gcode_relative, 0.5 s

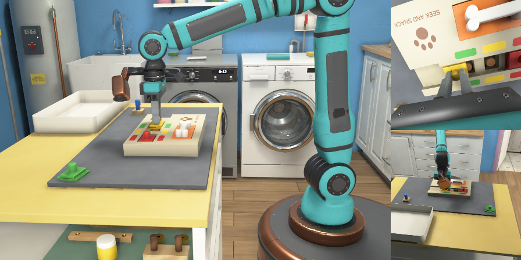R 634 100 62, 0 -1 -100, 4 100 -1, 18. Camera 434 1238 385, 7 -95 -30, -100 -6 -3

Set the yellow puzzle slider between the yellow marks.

G91 G1 X2.6 Y61.1 Z-0.1 A0.0 B0.0 C0.0 S0.2
